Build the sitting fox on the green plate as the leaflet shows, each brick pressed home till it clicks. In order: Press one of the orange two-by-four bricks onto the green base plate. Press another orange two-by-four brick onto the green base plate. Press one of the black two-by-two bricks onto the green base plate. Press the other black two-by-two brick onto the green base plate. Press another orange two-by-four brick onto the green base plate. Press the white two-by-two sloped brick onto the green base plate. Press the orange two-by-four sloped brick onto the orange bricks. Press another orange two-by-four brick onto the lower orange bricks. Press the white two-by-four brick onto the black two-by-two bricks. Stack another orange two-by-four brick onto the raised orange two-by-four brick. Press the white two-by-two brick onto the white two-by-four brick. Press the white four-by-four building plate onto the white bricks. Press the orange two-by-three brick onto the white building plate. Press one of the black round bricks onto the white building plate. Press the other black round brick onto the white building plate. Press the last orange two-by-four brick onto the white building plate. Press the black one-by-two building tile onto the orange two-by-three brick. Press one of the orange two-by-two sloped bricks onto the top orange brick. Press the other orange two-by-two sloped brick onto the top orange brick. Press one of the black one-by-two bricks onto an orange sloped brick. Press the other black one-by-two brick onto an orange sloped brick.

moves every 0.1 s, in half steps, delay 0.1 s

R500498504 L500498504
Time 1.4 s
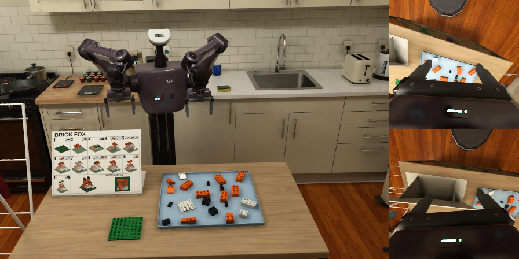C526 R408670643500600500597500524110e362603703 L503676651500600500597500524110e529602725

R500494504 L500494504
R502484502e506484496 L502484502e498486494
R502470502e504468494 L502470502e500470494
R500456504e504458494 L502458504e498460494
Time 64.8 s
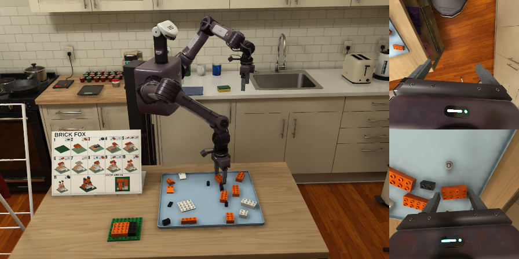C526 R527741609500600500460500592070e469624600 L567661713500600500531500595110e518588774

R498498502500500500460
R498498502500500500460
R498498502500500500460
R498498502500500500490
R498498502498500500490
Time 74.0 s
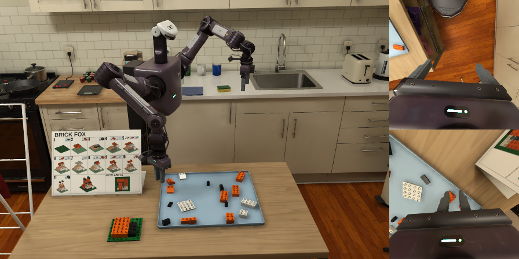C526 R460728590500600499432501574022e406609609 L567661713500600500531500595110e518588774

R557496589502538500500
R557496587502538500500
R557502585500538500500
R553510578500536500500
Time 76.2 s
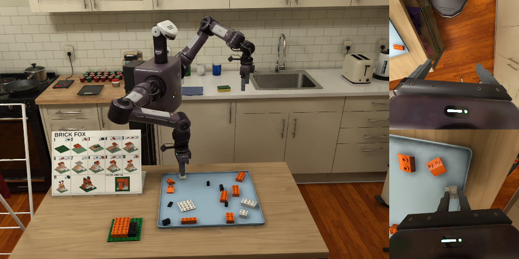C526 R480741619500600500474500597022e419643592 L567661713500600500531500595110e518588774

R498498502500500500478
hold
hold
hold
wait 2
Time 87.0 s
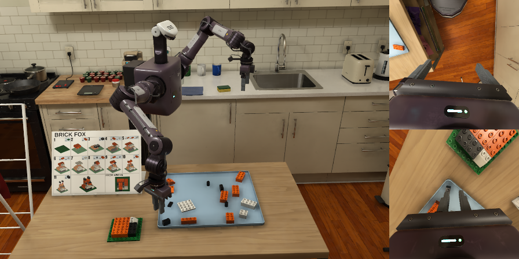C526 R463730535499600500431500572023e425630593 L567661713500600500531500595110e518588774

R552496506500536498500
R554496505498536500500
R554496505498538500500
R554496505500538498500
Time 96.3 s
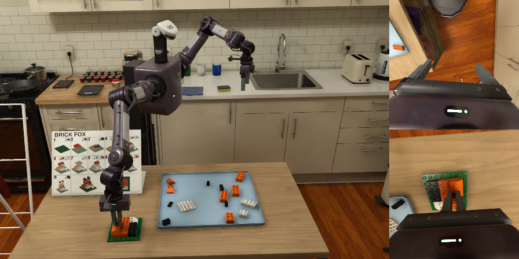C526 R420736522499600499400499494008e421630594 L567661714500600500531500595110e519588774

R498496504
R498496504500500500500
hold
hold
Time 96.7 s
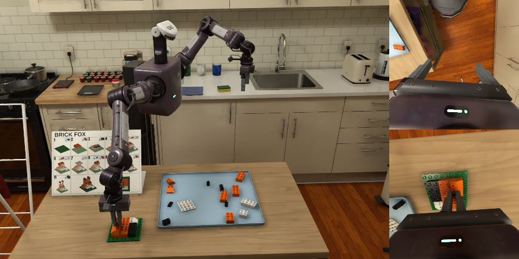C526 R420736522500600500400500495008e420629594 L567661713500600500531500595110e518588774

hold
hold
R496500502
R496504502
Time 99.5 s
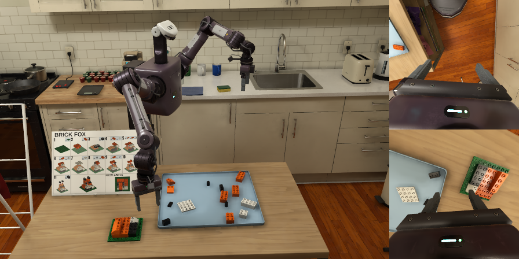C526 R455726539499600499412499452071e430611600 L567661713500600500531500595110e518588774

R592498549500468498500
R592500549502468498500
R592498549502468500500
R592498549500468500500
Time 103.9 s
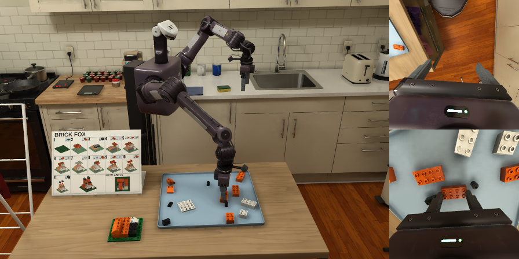C526 R529741575500600499483499401056e473623603 L567661713500600500531500595110e518588774

R498498504500500500490
hold
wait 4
R500484502
R498470502
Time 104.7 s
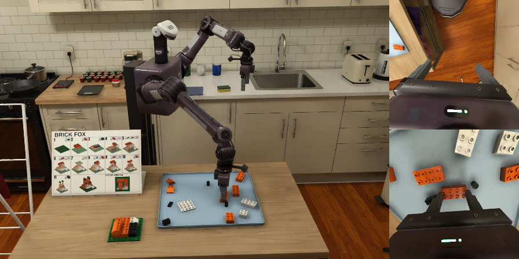C526 R529741575500600499483499401056e473623603 L567661713500600500531500595110e518588774

R494450500
R484438496
R460442482500498500500
R434458471500494500500
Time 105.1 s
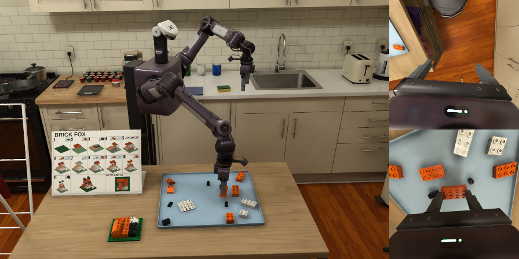C526 R527730574500600499483499401056e466616603 L567661713500600500531500595110e518588774

R416474459500494500500
R406486453500494502500
R404492453500494502500
R406494455500494500500
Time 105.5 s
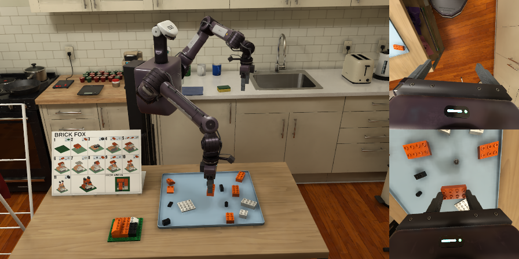C526 R511725566500600499487499401056e455613601 L567661713500600500531500595110e518588774

R406492455500494500500
R404492453
R404492453500496502500
R404492453500494502500
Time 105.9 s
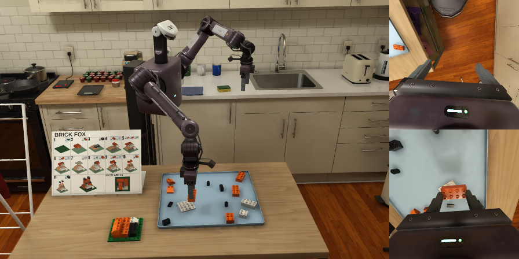C526 R488724554500600500492500400056e439611599 L567661713500600500531500595110e518588774

R404492453498494500500
R406492455498494500500
R404492453500494500500
R404492453500494500500
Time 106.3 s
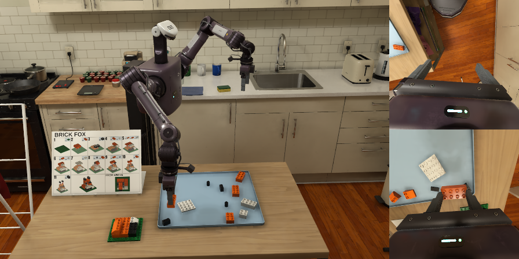C526 R470723544500600499496499400056e433610600 L567661713500600500531500595110e518588774

R404492453500494500500
R406492455498494502500
R408494455498494502500
R412498457500496500500
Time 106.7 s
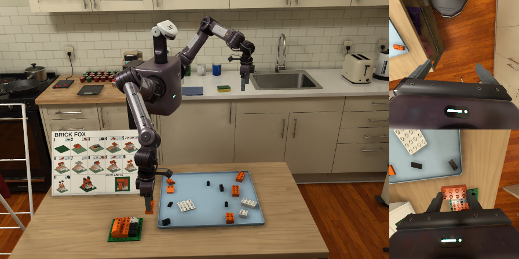C526 R449722533500600500501500400056e428611600 L567661713500600500531500595110e518588774

R420504463500496500500
R430512469498496500500
R450524478498496500500
R470532486
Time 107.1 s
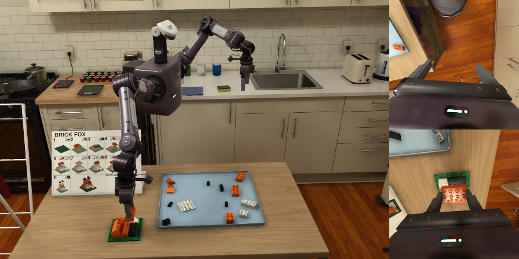C526 R431723524500600500504500400056e426617598 L567661713500600500531500595110e518588774

R484532494
R494526500
R498518504
R500512504
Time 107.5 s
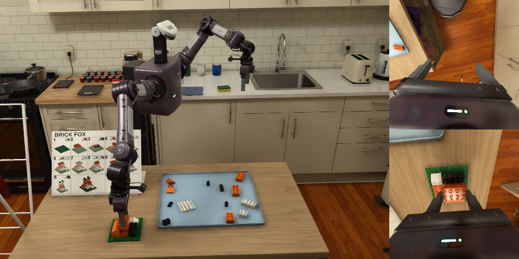C526 R427731522500600499505499400056e425623595 L567661713500600500531500595110e518588774

R500506504500498500500
hold
R498498504500500500500
hold
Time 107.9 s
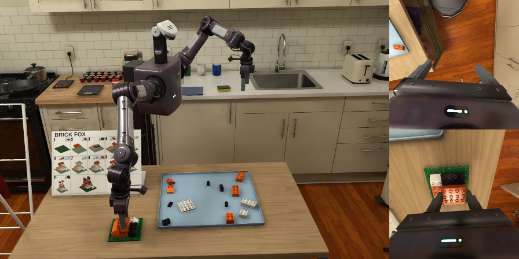C526 R427733522500600499506499400056e425624595 L567661713500600500531500595110e518588774

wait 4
R496498504
R494500504
R494500504
R494500504
R496502504
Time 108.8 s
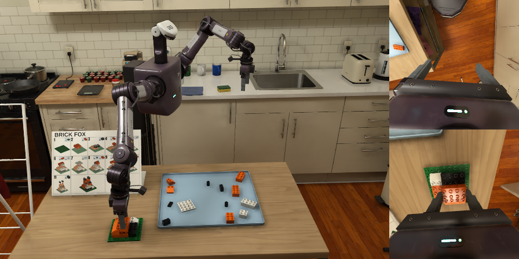C526 R426733522500600499506499400056e425625595 L567661713500600500531500595110e518588774

R498506504
R498506502
R498506502
R498508504
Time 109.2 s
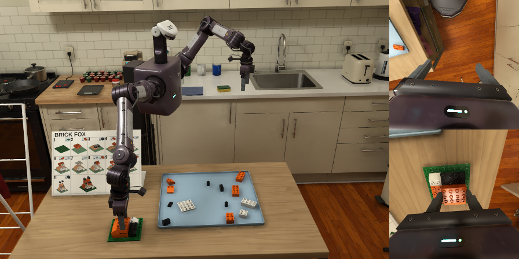C526 R426735522500600500506500400056e425626594 L567661713500600500531500595110e518588774

R498514504
R498516504
R498520504
R498524504
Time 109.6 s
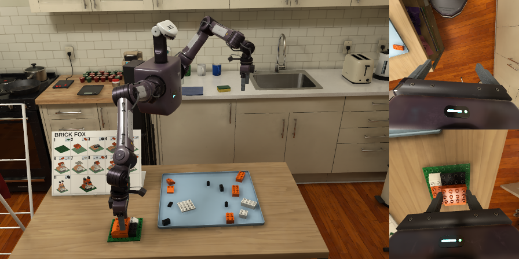C526 R426735522500600499506499400056e425627594 L567661714500600500531500595110e519588774

R498528504
R498528504
R498530504
hold
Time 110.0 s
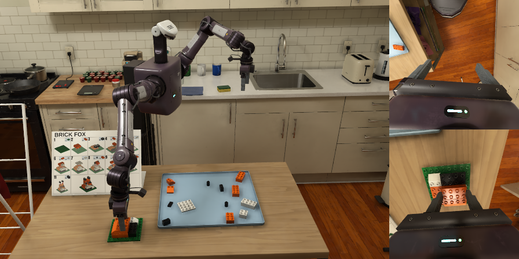C526 R426736522500600499506499400056e425628593 L567661714500600500531500595110e519588774

hold
hold
R498512504
R498498504502500498510
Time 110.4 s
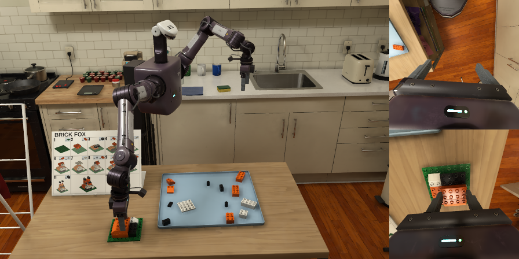C526 R426736522499600499506499400056e426628594 L567661714500600500531500595110e519588774

R498496504502500498508
R498494506500500500500
hold
hold
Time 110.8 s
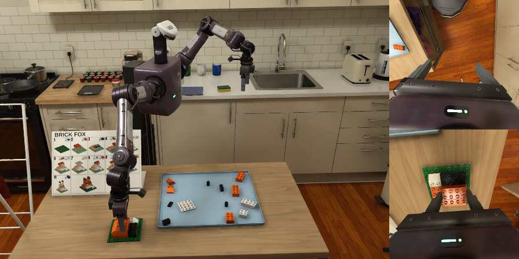C526 R426735522500600500506500400065e425626594 L567661713500600500531500595110e518588774

hold
hold
R498488502
R502474504500498500506
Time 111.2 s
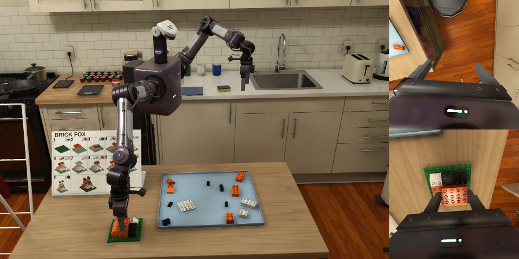C526 R426735522500600500506500400064e425626594 L567661713500600500531500595110e518588774

R516458512500490500500
R536452520500484500500
R562464529500478500500
R582482539500474500500e522472510
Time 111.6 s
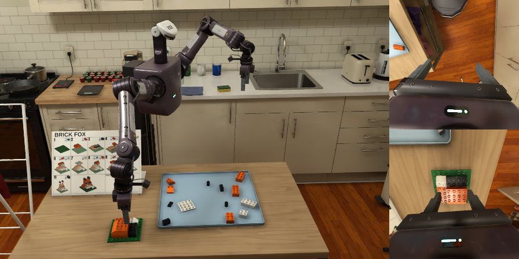C526 R434726525500600500517500401070e428617597 L567661713500600500531500595110e518588774

R592494543500474500500
R596498541500474500500
R596500543500472500500
R594500543500472500500
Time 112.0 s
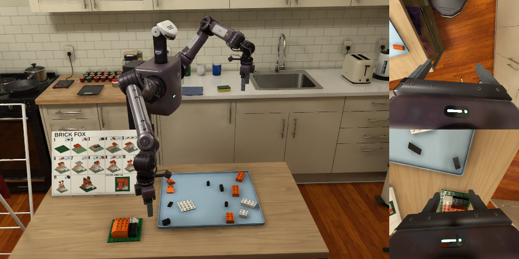C526 R453726533499600499534500406070e432613598 L567661713500600500531500595110e518588774

R594498543500474500500
R594498543500474500500
R594500543500472498500
R594500543500472498500
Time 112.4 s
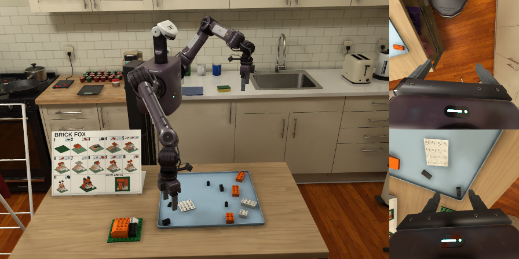C526 R477726543499600499555500417070e444610600 L567661713500600500531500595110e518588774

R594498543500472500500
R596498543500474500500
R596500543500474500500
R594500543500474498500e554516505
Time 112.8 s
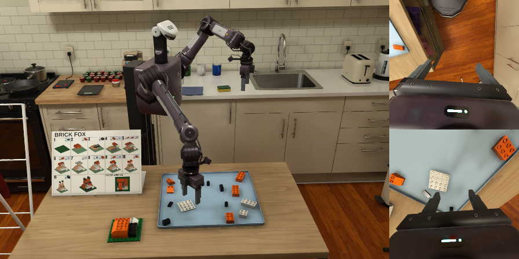C526 R498727552499600499571500430070e457610602 L567661713500600500531500595110e518588774

R590504541502474498500e546524502
R582508537500474500500e546532500
R570520531500478500500
R556528525500482498500
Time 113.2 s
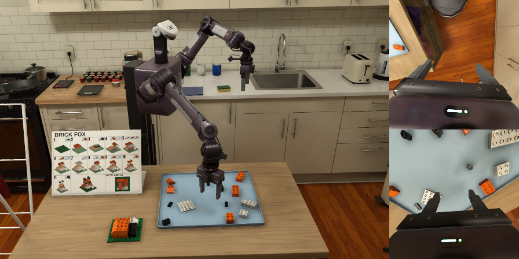C526 R517729559499600500583500444070e466615603 L567661713500600500531500595110e518588774

R532530518500486498500
R512526510500492500500
R500512504
hold
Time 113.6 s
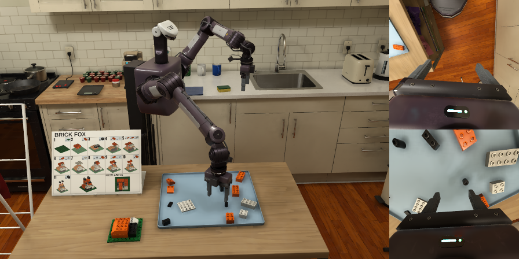C526 R522735562499600500587501450070e471619603 L567661713500600500531500595110e518588774

hold
R498498502
hold
B506502500
B515505500
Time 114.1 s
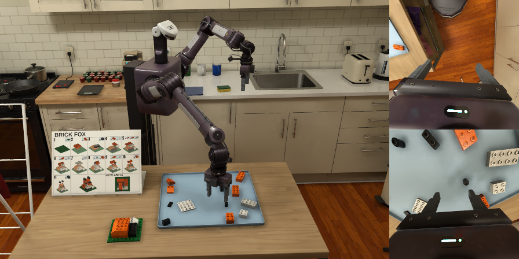C526 R521735562499600500587500450070e471619603 L567661713500600500531500595110e518588774

B525508501
B533511501
B539513502
B541513502
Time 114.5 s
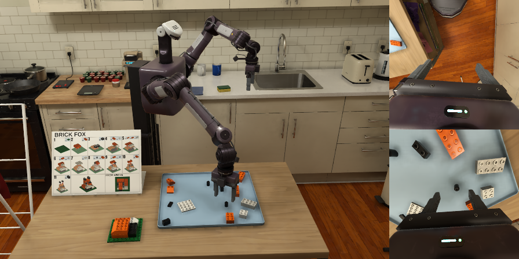C526 R534735562500600500587500450070e487619604 L579661714500600500531500595110e533588774

B539512501
B534511501
B527509501
B518506501
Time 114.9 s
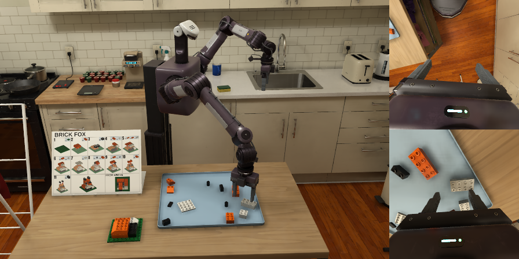C526 R551735562499600500587501451070e500619604 L596661714500600500530500595110e546588775

hold
hold
hold
hold
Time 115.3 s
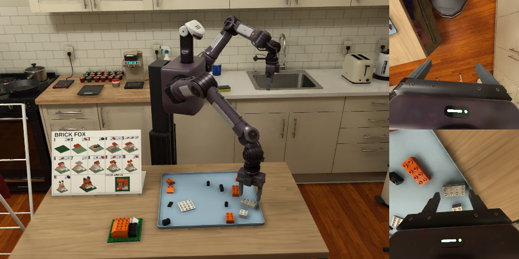C526 R556735562499600500587500451070e504619604 L600661715500600500530500595110e551588775

hold
hold
hold
hold
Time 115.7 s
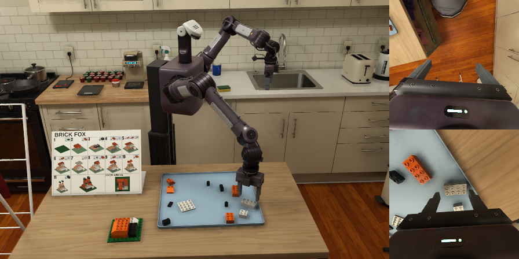C526 R555735562499600500587500451070e505619604 L600661714500600500530500595110e551588775

hold
hold
R498502500
R500506498
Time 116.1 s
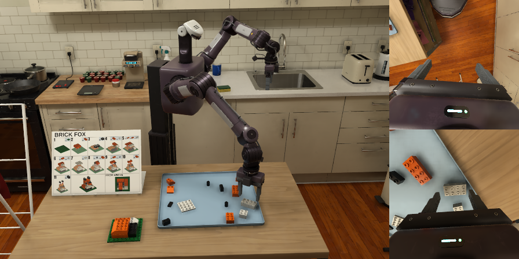C526 R555735562500600500587500451070e505619604 L600661715500600500530500595110e551588775

R500504500
R498500502500500498500
hold
hold
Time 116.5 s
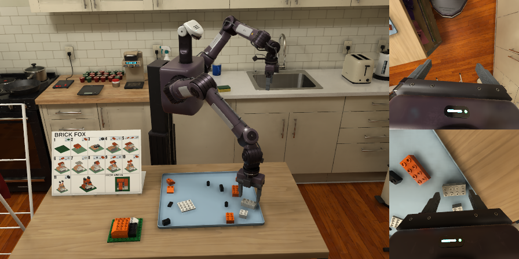C526 R556736562500600500587500451070e505620603 L600661714500600500530500595110e551588775

hold
hold
hold
hold
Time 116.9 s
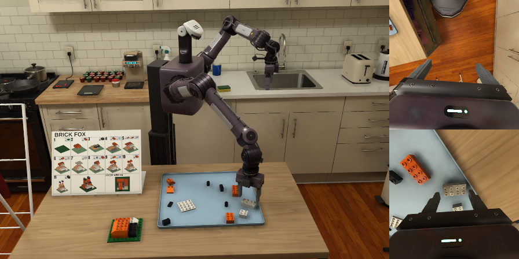C526 R555736562500600500587500451070e505620603 L600661714500600500530500595110e551588775

hold
hold
R500506504
R502514504
R500518502
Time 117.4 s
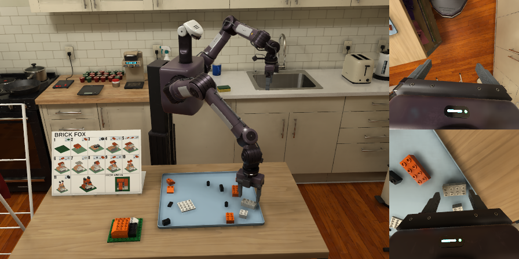C526 R556737562500600500587500451070e505620603 L600661714500600500530500595110e551588775

R500514502
R498508502
R498500504500500500500
R498498504
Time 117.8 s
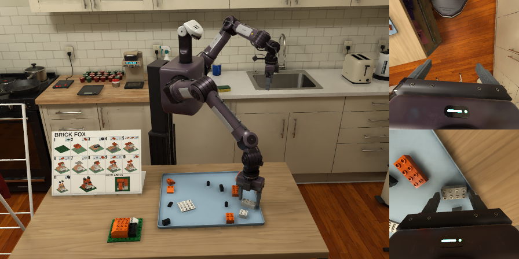C526 R556741562500600500587500451070e506623603 L600661714500600500530500595110e551588775

R498498504500500500460
R500498502500500500460
R498496502500500500460
R498496502
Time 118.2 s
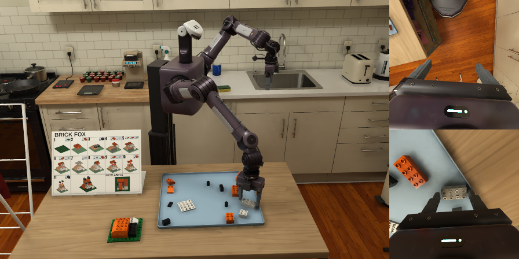C526 R556741562500600500587500451070e506623603 L600661714500600500530500595110e551588775

hold
hold
hold
hold
R498498502500500500460
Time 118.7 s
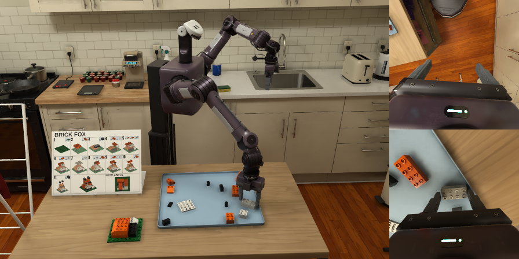C526 R556741562500600500587500451057e506623603 L600661714500600500530500595110e551588775

R498498502500500500490
R498498504500500500490
R498498504500500500490
hold
R498498502
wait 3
R498486502
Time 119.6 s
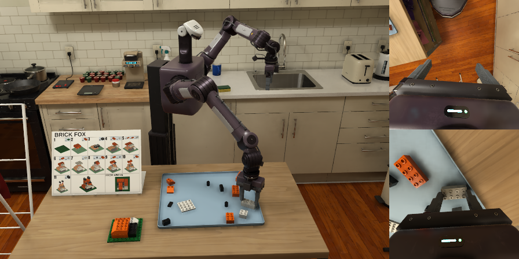C526 R556741562500600500587500451056e506623603 L600661714500600500530500595110e551588775

R498472502
R496450502498502500500
R486436500498506500500e476472500
R462438490500514500500e454476490
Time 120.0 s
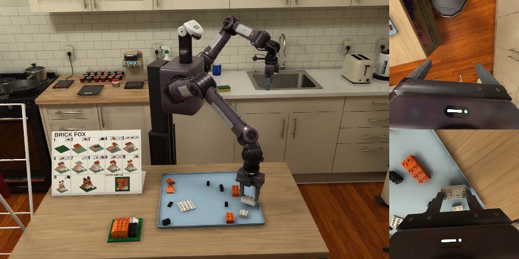C526 R555731562500600499586500449056e502617603 L600661714500600500530500595110e551588775

R434452481500518500500
R414472473500520500500
R404484471500522500500
R400490471500524502500
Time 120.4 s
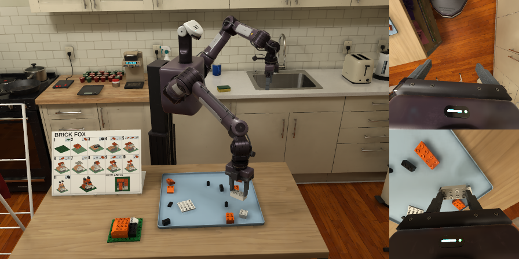C526 R541725557500600500579499438056e491613601 L600661714500600500530500595110e551588775

R400490471500522502500
R400490471500522500500
R400490471500522500500
R398490471500524500500
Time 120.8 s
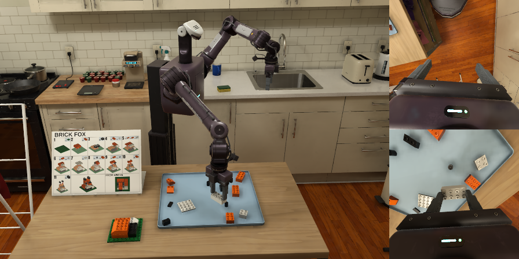C526 R516723549501600500565500424056e472611600 L600661714500600500530500595110e551588775

R398490471500524502500
R400490471500522502500
R400490471500522500500
R400490471498522500500
